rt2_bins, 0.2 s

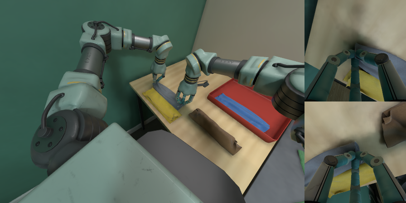R 478 153 36, 0 0 -100, -96 -29 0, 1, tips 0 -7 147, 5 4 148, -10 6 148. L 528 385 38, 4 17 -98, 73 -68 -9, 2, tips 0 10 147, 5 -4 148, -8 -5 147. Base. Camera 85 52 481, 49 41 -77, 64 -77 0

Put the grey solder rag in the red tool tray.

0 127 128 124 128 128 128 245 128 128 128 128 128 128 128 128 128 128 129 124 128 128 128 246 128 128 128 128 128 128 128 128 128 128 128 128
